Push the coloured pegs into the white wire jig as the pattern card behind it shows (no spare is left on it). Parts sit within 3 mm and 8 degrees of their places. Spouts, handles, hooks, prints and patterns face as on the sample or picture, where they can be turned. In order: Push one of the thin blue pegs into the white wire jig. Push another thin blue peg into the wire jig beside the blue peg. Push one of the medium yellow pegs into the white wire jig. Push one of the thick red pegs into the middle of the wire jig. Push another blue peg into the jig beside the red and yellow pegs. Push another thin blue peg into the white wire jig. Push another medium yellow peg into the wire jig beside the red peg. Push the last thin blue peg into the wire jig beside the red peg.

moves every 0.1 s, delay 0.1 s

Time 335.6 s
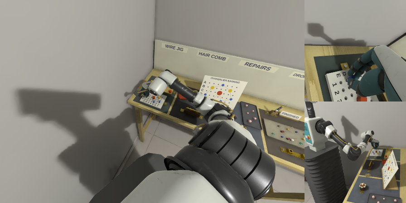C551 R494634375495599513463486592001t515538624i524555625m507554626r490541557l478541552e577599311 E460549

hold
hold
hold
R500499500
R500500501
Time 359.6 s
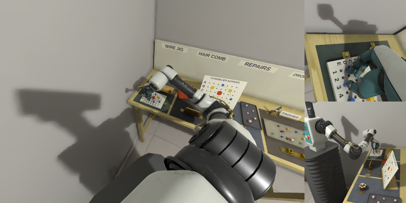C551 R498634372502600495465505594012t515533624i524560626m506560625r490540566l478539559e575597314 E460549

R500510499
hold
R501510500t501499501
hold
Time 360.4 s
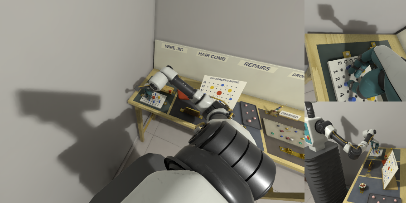C551 R498635373502600495465505594011t514535624i524560626m506560625r490540566l478539559e575598315 E460549

R500495500
R499490499
R500482499t499500500
R502475499502502500500t499497499i500504500m500504500
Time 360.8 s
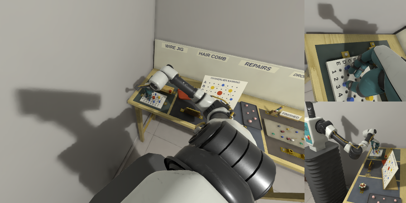C551 R499633372502600495466506594013t516532626i524560626m506560625r490540566l478539559e576596314 E460549

R508471502503506500500t499485499i500516500m500516500
R515472504504510501500i500516500m500516500
R522474507506514501500
R527478507507517501500
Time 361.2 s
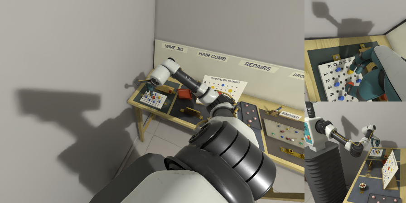C551 R502623373501600498472502596036t515522625i524573626m506573626r490540566l478539559e580589317 E460549

R528485507507518501500
R528492508507518500500
R525496508507516500500
R522498507506515500500
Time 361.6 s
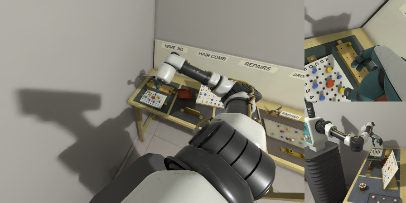C551 R513618377500600507496493600045t515517625i524577626m506577626r490540566l478539559e588573319 E460549

R515498505505510500500
R508499502502506500500
R503498500501503500500
hold
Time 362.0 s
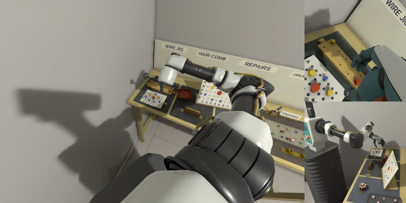C551 R520617379502599514511486598045t515517625i524577626m506577626r490540566l478539559e590566318 E460549

R499499499
hold
hold
hold
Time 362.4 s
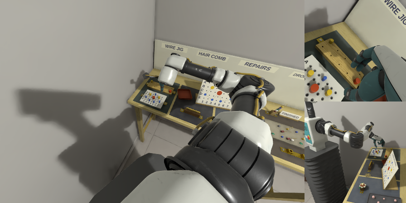C551 R520617379502599514512486598045t515517625i524577626m506577626r490540566l478539559e590566318 E460549

hold
R498499500
hold
hold
hold
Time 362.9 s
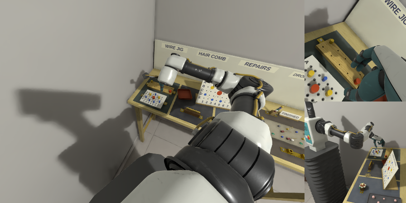C551 R520617380502599514512486598045t515517625i524577626m506577626r490540566l478539559e590567318 E460549

hold
hold
hold
hold
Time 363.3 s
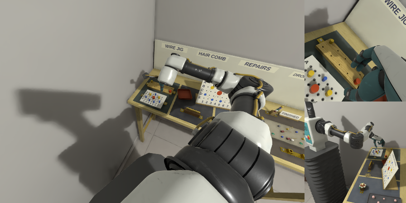C551 R520617380502599514512486598045t515517625i524577626m506577626r490540566l478539559e590567318 E460549

hold
hold
hold
hold
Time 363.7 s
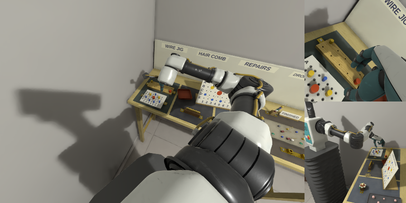C551 R520617380502599514512486598045t515517625i524577626m506577626r490540566l478539559e590567318 E460549

done
